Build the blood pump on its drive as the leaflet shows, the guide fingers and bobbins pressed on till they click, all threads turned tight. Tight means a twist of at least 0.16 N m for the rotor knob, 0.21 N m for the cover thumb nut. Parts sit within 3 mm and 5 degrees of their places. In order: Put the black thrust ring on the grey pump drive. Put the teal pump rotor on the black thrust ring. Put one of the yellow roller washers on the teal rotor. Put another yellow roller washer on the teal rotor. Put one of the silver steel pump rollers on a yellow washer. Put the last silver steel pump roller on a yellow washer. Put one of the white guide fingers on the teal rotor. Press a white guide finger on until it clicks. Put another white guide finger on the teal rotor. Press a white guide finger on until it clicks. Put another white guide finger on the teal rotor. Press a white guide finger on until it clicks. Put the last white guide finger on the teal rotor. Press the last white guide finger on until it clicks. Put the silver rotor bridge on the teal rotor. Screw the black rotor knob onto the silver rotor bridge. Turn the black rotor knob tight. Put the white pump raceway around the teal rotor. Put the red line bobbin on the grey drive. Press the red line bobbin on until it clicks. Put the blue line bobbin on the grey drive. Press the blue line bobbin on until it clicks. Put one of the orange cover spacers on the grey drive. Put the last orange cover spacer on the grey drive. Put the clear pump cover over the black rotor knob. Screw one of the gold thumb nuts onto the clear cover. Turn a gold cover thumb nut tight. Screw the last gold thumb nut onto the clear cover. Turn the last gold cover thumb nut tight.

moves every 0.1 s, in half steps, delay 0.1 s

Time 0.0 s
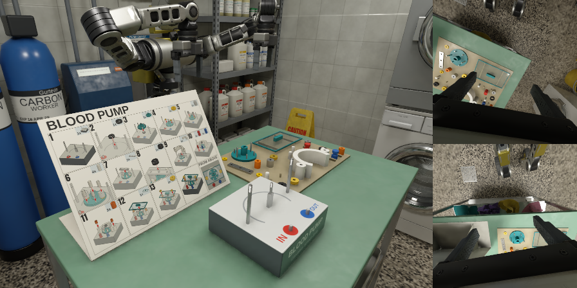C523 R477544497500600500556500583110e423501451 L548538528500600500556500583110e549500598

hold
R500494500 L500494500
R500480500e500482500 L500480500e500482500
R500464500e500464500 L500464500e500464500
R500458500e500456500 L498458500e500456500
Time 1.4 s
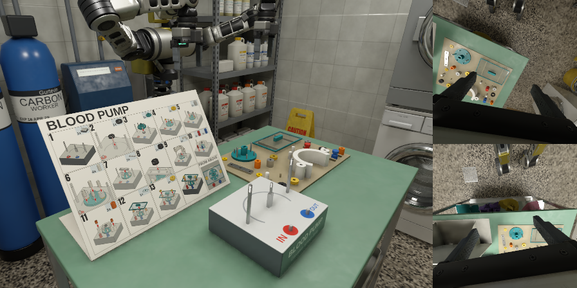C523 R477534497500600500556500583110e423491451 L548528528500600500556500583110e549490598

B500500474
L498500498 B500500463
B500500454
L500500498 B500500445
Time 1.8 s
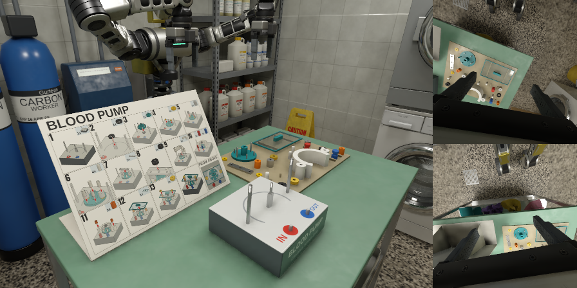C523 R472534494500600500562500579110e414491452 L545528520500600500562500579110e551490590

R498500500 L500500498 B500500438
B500500432
B500500427
B500500424
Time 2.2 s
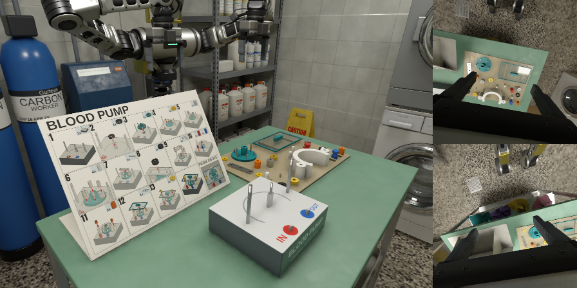C523 R456534490500600500575500566110e392491459 L533528501500600500575500566110e552490568

B500500423
L498498500 B500500424
B500500427
L500500500 B500500432
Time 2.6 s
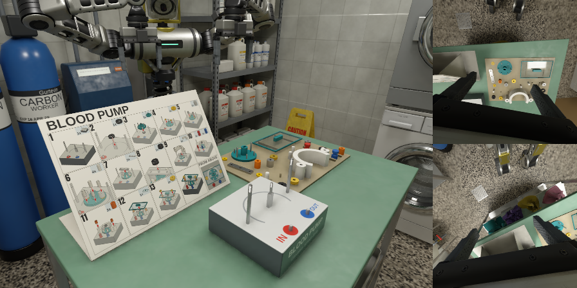C523 R436534488500600500589500546110e366491474 L513528481500600500589500546110e547490542

R500500500 B500500438
B500500445
B500500453
B500500463
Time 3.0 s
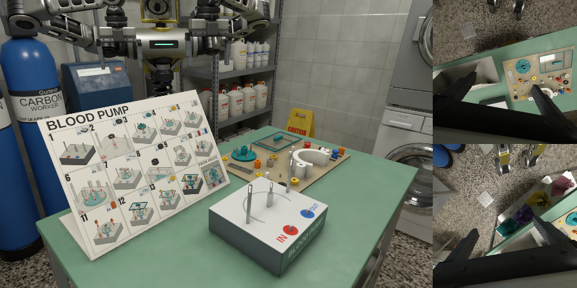C523 R419534491500600500596500528110e348491490 L493528469500600500596500528110e539490522

R502500500 L502500502 B500500474
B500500486
L504500500 B501500493
B506500489
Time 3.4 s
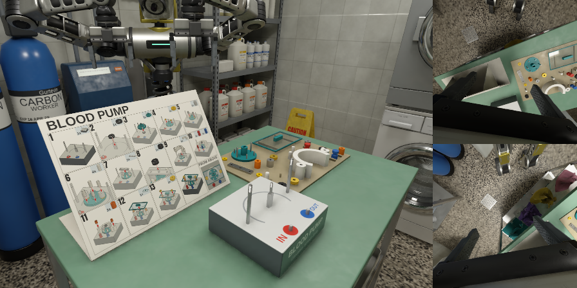C523 R412534493500600500598500519110e341491499 L484528465500600500598500519110e534490514

B513500476
L498500496 B520499461
L496500496 B526499448
B531498438
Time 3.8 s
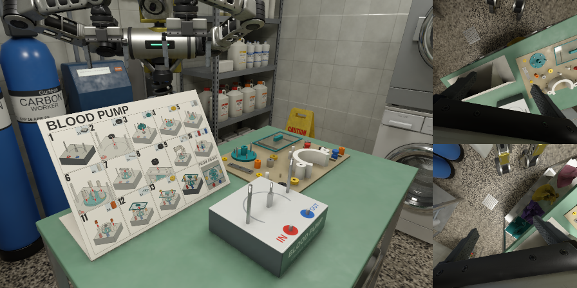C523 R408534490500600500599500512110e337491501 L478528457500600500599500513110e531490502

B534498432
R498500500 B535498429
R498500500 L498502500 B535498430
B533498434
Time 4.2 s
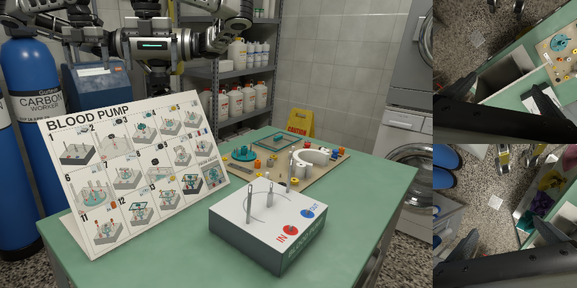C523 R393534484500600500600500492110e326491509 L454528437500600500600500492110e516490470

B530498441
B525498450
B518499462
L502498502 B511500476
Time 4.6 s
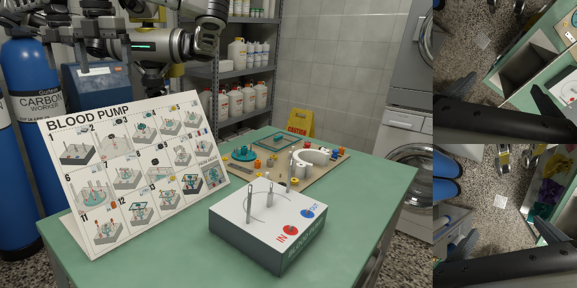C523 R378534481500600500596500474110e317491518 L430528423500600500596500474110e496490445

R504498502 L504498502
L506498500
R502500500
hold
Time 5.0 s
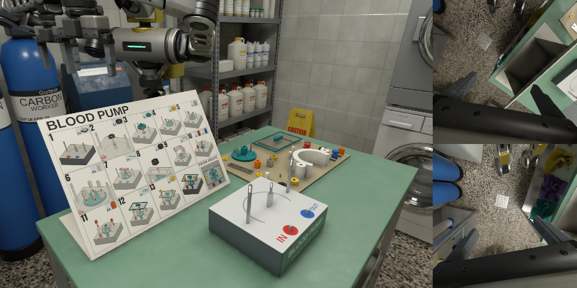C523 R375534481500600500595500470110e315491520 L424528421500600500595500470110e492490440

hold
hold
hold
L532506501500500500460
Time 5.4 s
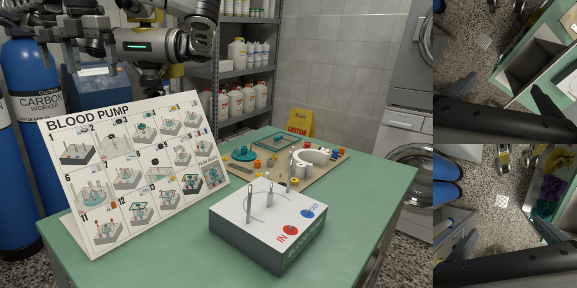C523 R375534481500600500595500470110e316491520 L425528421500600500595500470110e492490440

L566510502500500500460
L590514501500500500460
L602516501500500500472
L606518500e599520527
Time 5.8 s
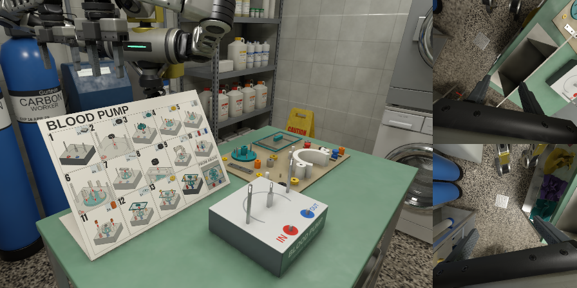C523 R375534481500600500595500470110e316491520 L437530421500600500595500470055e504493441

L606518502
L606518504
L606518506
L606518510
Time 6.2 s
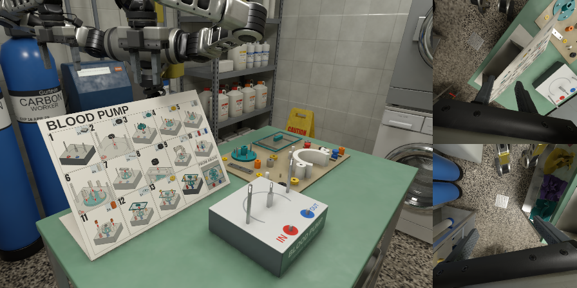C523 R375534481500600500595500470110e316491520 L461534422500600500595500470042e525498448

L606518512
L605522517
L603526521
L601534525
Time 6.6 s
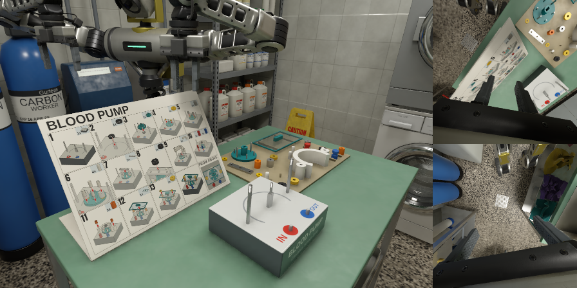C523 R375534481500600500595500470110e316491520 L484538425500600500595500470042e543506461

L597538527
L595540529
L595542531
L595544531
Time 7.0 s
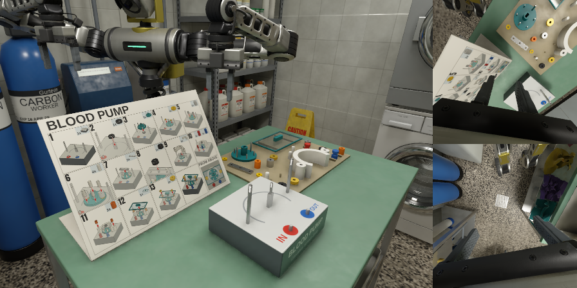C523 R375534481500600500595500470110e316491520 L506547431500600500595500470042e555514479

L595542529e523534585
L595542529e515534580
L593542531e511528582
L591542535e505518578
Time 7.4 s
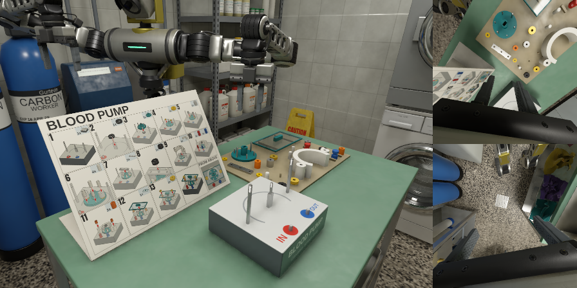C523 R375534481500600500595500470110e316491520 L528556437500600500595500470042e561522498

L591544539e501508576
L591542543e496506574
L590542547
L588542547
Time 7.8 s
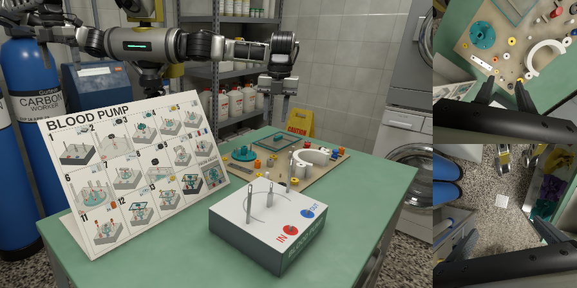C523 R375534481500600500595500470110e315491520 L548566446500600500595500470042e561524516

L588542547
L586540549
L584540553e487510542
L582542555e487514536
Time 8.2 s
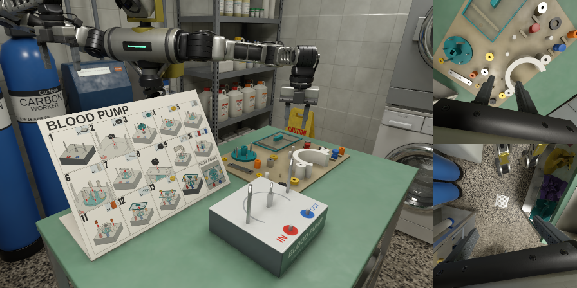C523 R375534481500600500595500470110e316491520 L567575457500600500595500470042e559525528

L582542557e487510534
L580540559e489506528
L578540561e491510520
L578540561
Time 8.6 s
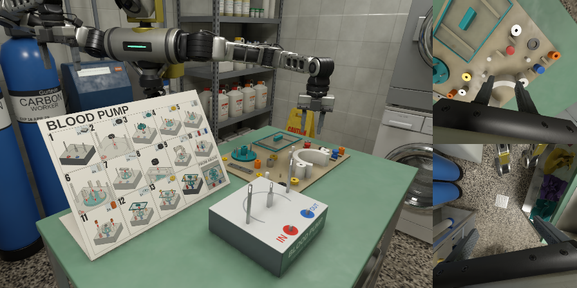C523 R375534481500600500595500470110e316491520 L586584470499600500595501470042e556528536

L574540558
L560542546
L543542533
L523528515
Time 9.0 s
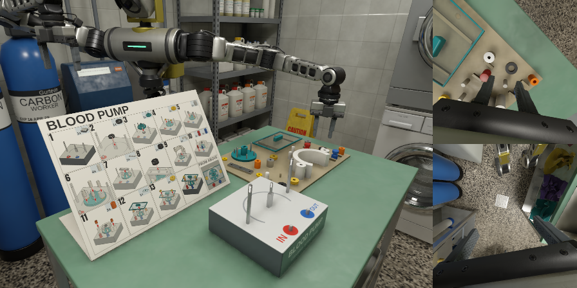C523 R375534481500600500595500470110e316491520 L601594482499600500595501470042e555530537

L506514504
L500506500
hold
hold
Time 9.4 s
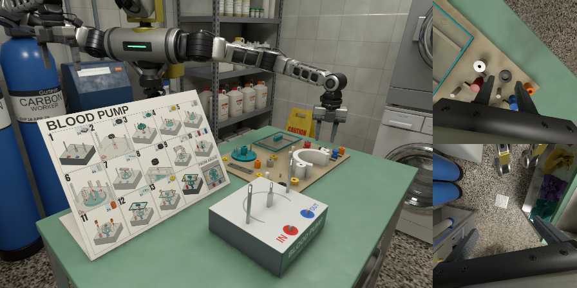C523 R375534481500600500595500470110e316491520 L604598485500600500595500470042e555531536

L500510496
L500520496
L500528496
L500532498
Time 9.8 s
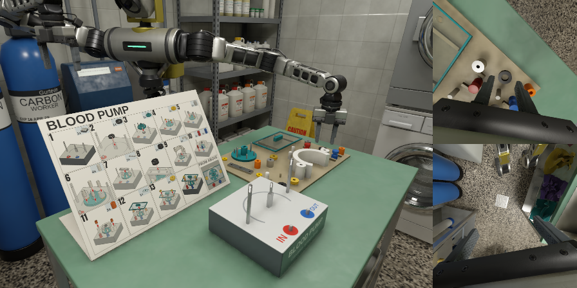C523 R375534481500600500595500470110e316491520 L604600484500600500595500470042e556532535

L500530500
L500522500
L500512500
L500506500
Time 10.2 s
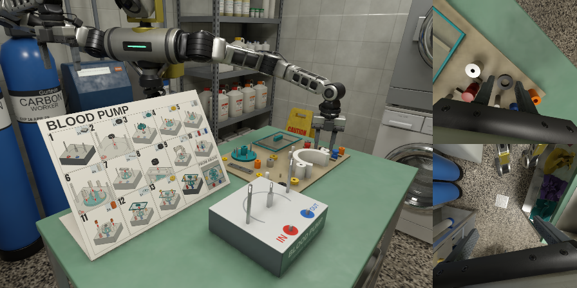C523 R375534481500600500595500470110e316491520 L604607484500600500595500470042e556535534

hold
hold
L500500500500500500460
L500500500500500500460
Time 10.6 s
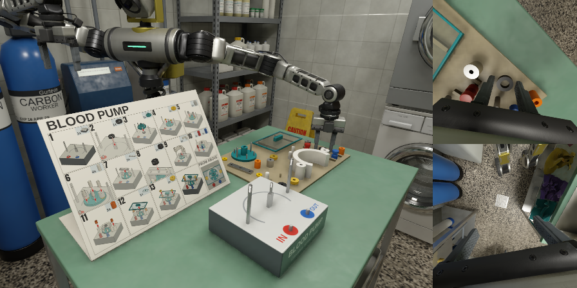C523 R375534481500600500595500470110e316491520 L604607484500600500595500470042e556535534

L500500500500500500463
hold
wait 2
L500488500
L498474498
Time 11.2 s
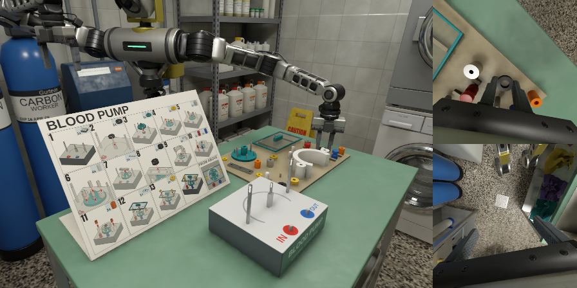C523 R375534481500600500595500470110e316491520 L604607484500600500595500470029e556535534

L494458490
L485448476
L466452453e504490494
L452460432500498500500
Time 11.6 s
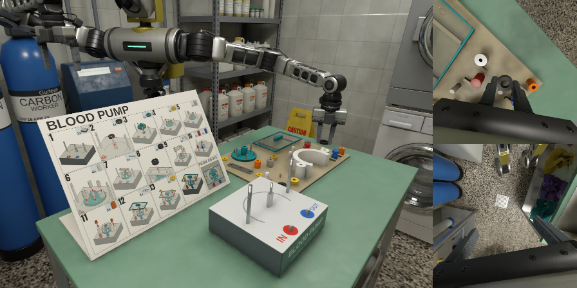C523 R375534481500600500595500470110e316491520 L602597480500600500595500470029e556531535

L445464420
L445466418
L445468418
L443470416500498500500e512494450
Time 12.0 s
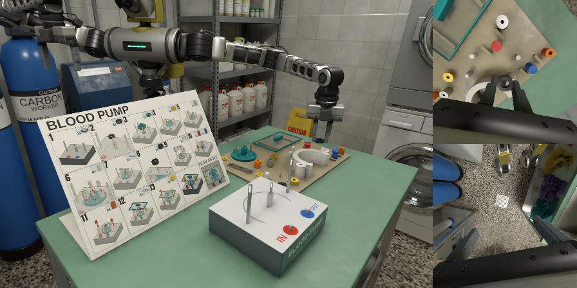C523 R375534481500600500595500470110e316491520 L590589462500600500596500471029e558529529

L443470416e510498446
L443470418
L443470418498498502500
L445470418
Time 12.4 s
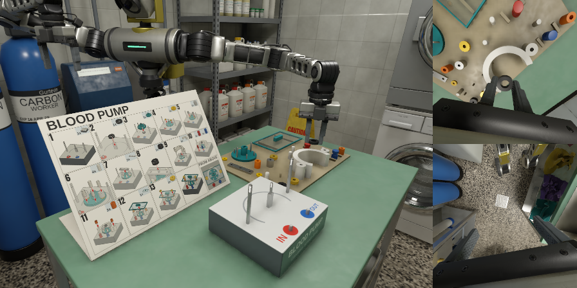C523 R375534481500600500595500470110e316491520 L577583444501600500596500472029e561527516

L445470418
L445470418
L443468416500498500500
L443468416
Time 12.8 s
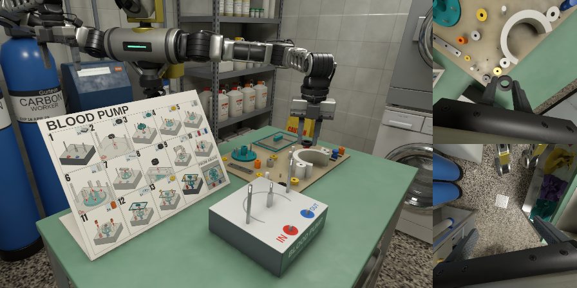C523 R375534481500600500595500470110e316491520 L565576425500600500596500473029e561522500

L443470418
L445470418
L445470418500498500500
L443472418e455468417
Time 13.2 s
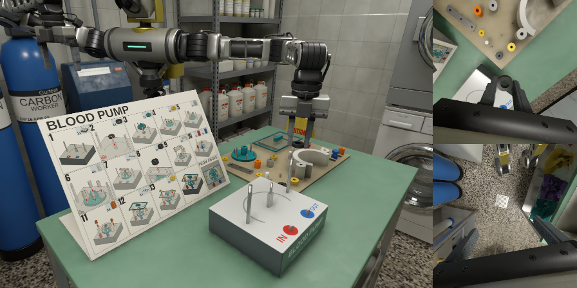C523 R375534481500600500595500470110e316491520 L552569407500600500596500474029e556517481

L443480416
L443488414498498500500
L443506418
L447520422
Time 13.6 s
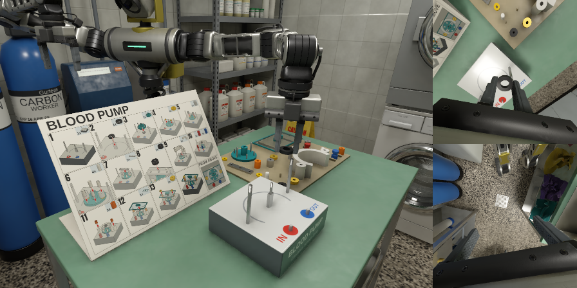C523 R375534481500600500595500470110e316491520 L540566388500600501597500475029e545511462

L458532437
L470536455
L485526476
L496514492
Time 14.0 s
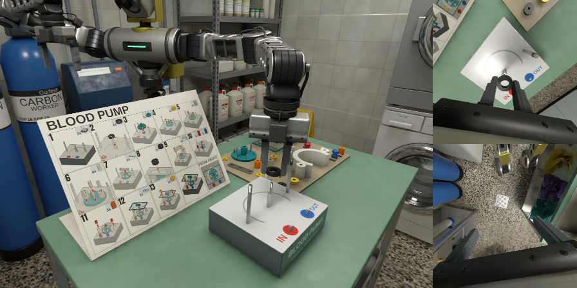C523 R375534481500600500595500470110e316491520 L531572376500600500597500475029e530513448

L502506500
L502502502500498500500
hold
hold
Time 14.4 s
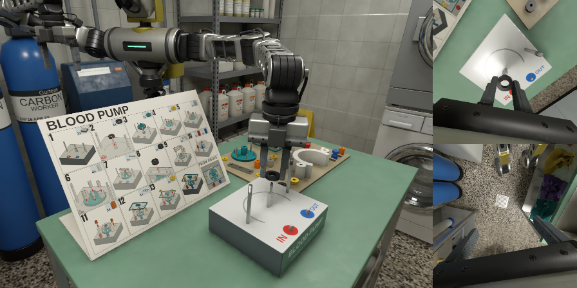C523 R375534481500600500595500470110e316491520 L531574375500600500597500476029e529514447

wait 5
L502502500
L500506500
L500508500
L500510500
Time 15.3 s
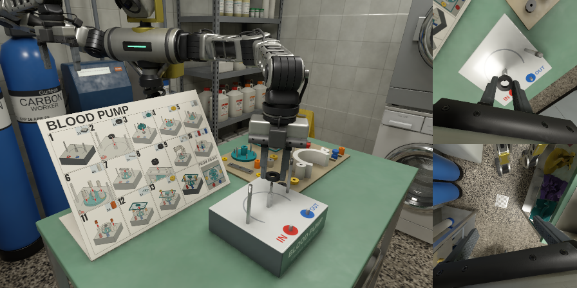C523 R375534481500600500595500470110e316491520 L531574376500600500597500476029e529514447

L500510500
L500510498
L500510498
L500512500
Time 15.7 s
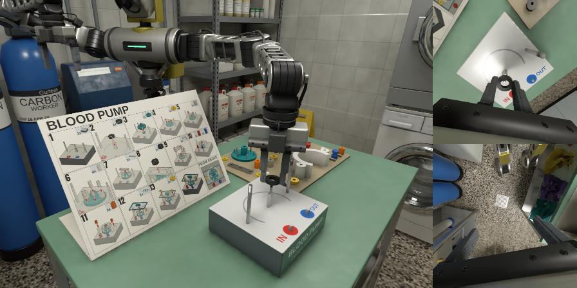C523 R375534481500600500595500470110e316491520 L531577375500600500597500476029e529515447

L500512502
L500510500
L500510500
L498510500
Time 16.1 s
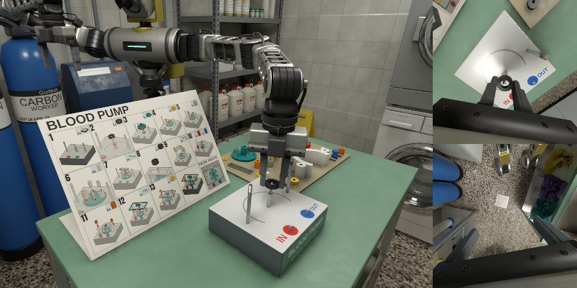C523 R375534481500600500595500470110e316491520 L531579375500600500597500476029e529516447

L500512500
L500512500
L500510500
L500510500
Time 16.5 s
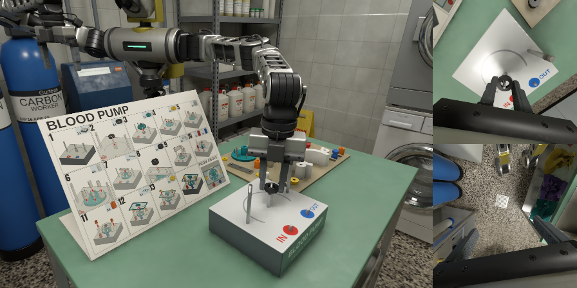C523 R375534481500600500595500470110e316491520 L531582375500600500597500476029e529517447

L500510500
L500510500
L500510500
L500510500
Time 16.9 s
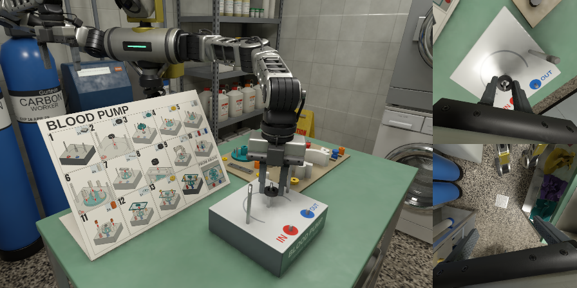C523 R375534481500600500595500470110e316491520 L531584376500600500597500476029e528518447

L500510500
L500512500
L500512500
L500512500
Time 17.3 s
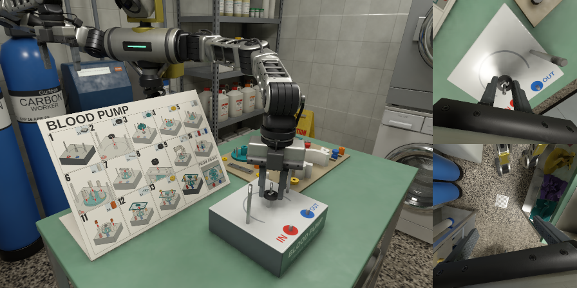C523 R375534481500600500595500470110e316491520 L531586375500600500597500476029e528519447

L500510500
L500510500
L500510500
L500512500
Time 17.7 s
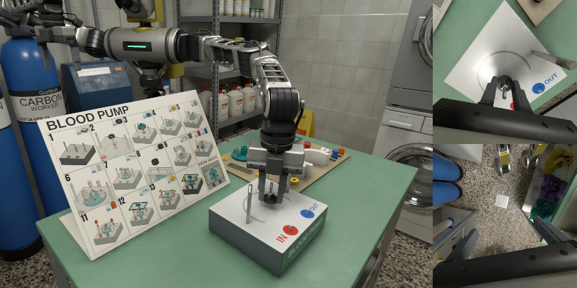C523 R375534481500600500595500470110e316491520 L531589375500600500597500476029e527521446

L500512500
L500510500
L500510500e496496498
L500510500
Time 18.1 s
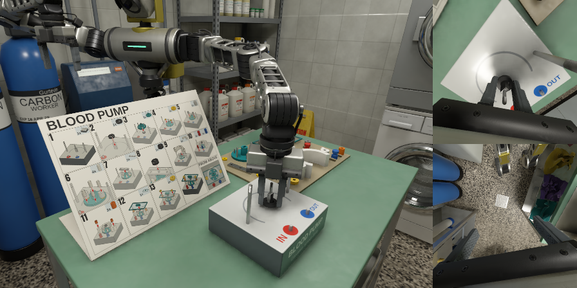C523 R375534481500600500595500470110e316491520 L531591375500600500597500476029e527522446

L500508500
hold
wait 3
L500500500500500500510
L500500500500500500509
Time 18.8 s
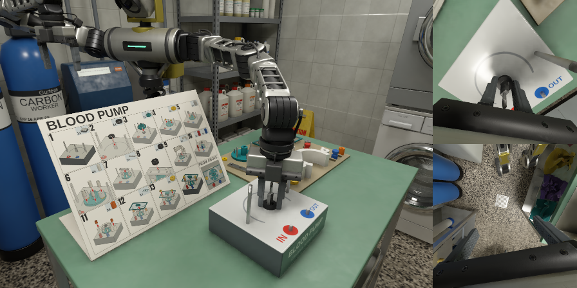C523 R375534481500600500595500470110e316491520 L531592375500600500597500476029e526522446

hold
L500500500
L500494500
L500484500
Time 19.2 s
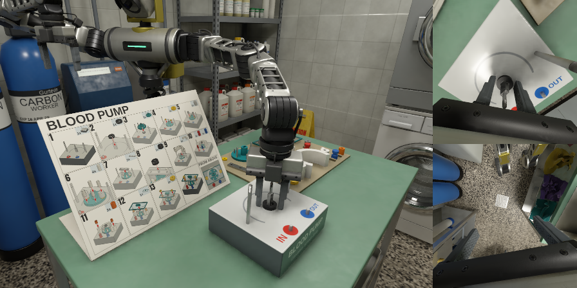C523 R375534481500600500595500470110e316491520 L531592375500600500597500476038e526522446

L500464500
L500442500
L500430512500502500496
L499428532500506500500
